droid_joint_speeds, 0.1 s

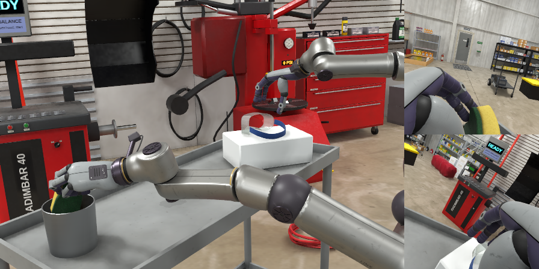R joints -4 -11 103 -57 47 58, 436 -450 1231, 31 -6 -95, 77 -57 29, 84, tips 16 1 137, 27 101 138, 6 102 138, -16 102 134. L joints -14 58 47 -90 24 128, 867 111 1135, 70 -41 -58, -65 -69 -30, 43, tips 16 -17 137, 25 -77 139, 6 -76 138, -11 -30 86. Camera 316 987 1509, 23 -94 -25, -97 -23 -5

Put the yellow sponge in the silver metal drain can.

[0.00, 0.00, 0.00, 0.00, 0.00, 0.00, 0.21, 0.000, 0.000, 0.000, 0.000, 0.000, 0.000, 0.000, 0.000, 0.000, 0.000, 0.000, 0.000, 0.08, -0.06, 0.25, -0.38, -0.09, 0.44, 0.74, 0.000, 0.000, 0.000, 0.000, 0.000, 0.000, 0.000, 0.000, 0.000, 0.000, 0.000, 0.000]
